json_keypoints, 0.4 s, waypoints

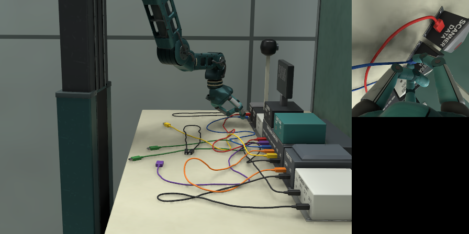R 371 377 36, 67 13 -73, 72 10 69, 21, tips 0 29 106, 13 7 151, -11 6 149. Base. Camera 393 -1528 480, -14 96 -23, 99 14 1
{"arm": {"points": [290.4, 360.8, 123.4, 356.4, 374.8, 22.0, 386.0, 379.1, 50.3], "thumb": [0.0, 29.2, 106.4], "index": [12.8, 7.4, 150.7], "middle": [-11.0, 6.3, 149.4]}, "base": [0.0, 0.0, 0.000]}

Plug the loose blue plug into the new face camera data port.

{"arm": {"points": [304.4, 362.6, 114.0, 375.4, 377.7, 17.5, 394.8, 380.5, 35.9], "index": [-3.0, -1.1, 140.7], "middle": [2.1, -0.7, 141.5]}, "base": [0.1, 0.0, 0.001]}
